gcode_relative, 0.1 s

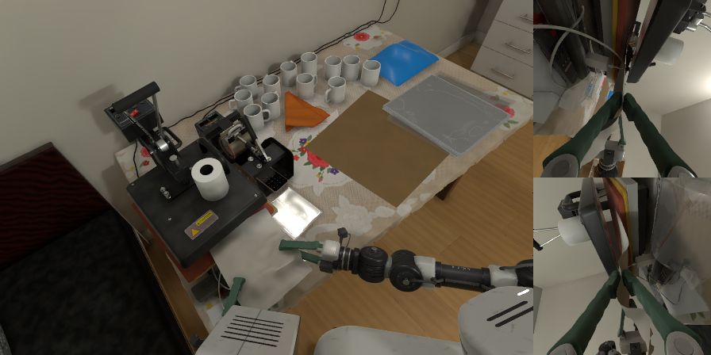R 464 312 909, 12 99 -12, -9 -11 -99, 1. L 340 418 911, 100 3 -9, 8 11 99, 2. Camera 95 205 1779, 57 19 -80, 17 -98 -11

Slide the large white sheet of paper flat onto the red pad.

T1 G91 G1 X0.0 Y0.0 Z0.0 A0.0 B0.0 C0.0 S0.2
T2 G91 G1 X0.0 Y0.0 Z0.0 A0.0 B0.0 C0.0 S5.8
